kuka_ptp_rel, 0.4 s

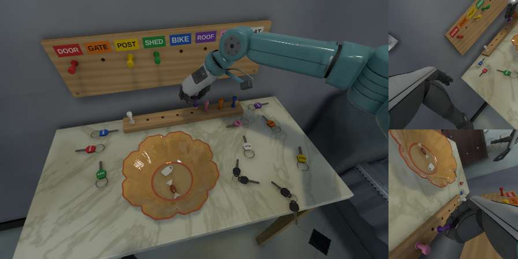R joints 96 34 -90 79 99 -51 -66, 633 -121 118, 45 -8 -89, -11 98 -14, 9, tips 15 33 124, 24 56 125, 6 58 125. L joints 82 92 -54 121 86 -70 23, 451 400 240, -1 0 -100, -99 15 1, 96, tips 15 12 123, 21 -106 124, 4 -106 125. Torso joints 233. Base. Head -13 49. Camera 175 -17 503, 64 -14 -75, -22 -98 0

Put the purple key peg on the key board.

R: PTP_REL {A1 4.16, A2 6.92, A3 -2.83, A4 16.60, A5 -13.83, A6 2.44, A7 4.01}
R: GRIP(0.0)
